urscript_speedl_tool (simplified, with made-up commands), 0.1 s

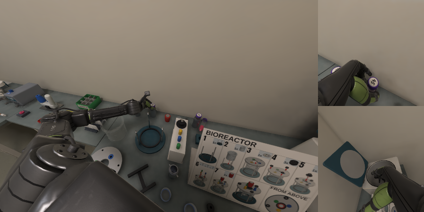R 491 119 19, 24 49 84, 93 15 -35, 96, tips 15 -12 123, 21 106 124, 4 106 125, -13 107 122, -28 104 102. L -48 518 549, 62 72 30, 44 0 -90, 31, tips 15 -15 124, 15 -79 125, 6 -44 74, -10 -41 65, -21 -40 59. Base. Head 30 44. Camera 1432, 0 69 72, 100 0 0

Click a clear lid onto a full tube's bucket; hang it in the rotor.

right: speedl(in_tool([0.001, 0.000, 0.004, 0.00, 0.00, 0.00]), a=5)
right: rq_move(0)
right: set_thumb([0.000, 0.000, 0.000])
right: set_index([0.000, 0.000, 0.000])
right: set_middle([0.000, 0.000, 0.000])
right: set_ring([0.000, 0.000, 0.000])
right: set_little([0.000, 0.000, 0.000])
left: speedl(in_tool([0.056, 0.000, -0.078, 0.00, 0.00, 0.00]), a=5)
left: rq_move(171)
left: set_thumb([0.000, 0.000, 0.000])
left: set_index([0.000, 0.000, 0.000])
left: set_middle([0.000, 0.000, 0.000])
left: set_ring([0.000, 0.000, 0.000])
left: set_little([0.000, 0.000, 0.000])
set_base([0.000, 0.000, 0.00])
set_head([0.00, 0.00])
